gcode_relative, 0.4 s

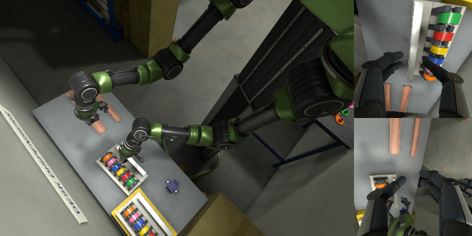R 640 -86 1116, -27 -25 -93, -72 -59 37, 27, tips 0 -23 146, 12 21 146, -12 22 147. L 559 96 970, 0 -1 -100, 87 49 0, 40, tips 0 29 144, 12 -28 146, -12 -28 146. Base. Camera 577 347 1916, -29 -36 -89, -93 33 17

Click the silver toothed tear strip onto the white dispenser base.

T1 G91 G1 X0.4 Y0.1 Z-0.2 A0.0 B0.0 C0.0 S27.5
T2 G91 G1 X0.5 Y0.0 Z52.6 A0.0 B0.0 C0.0 S63.1
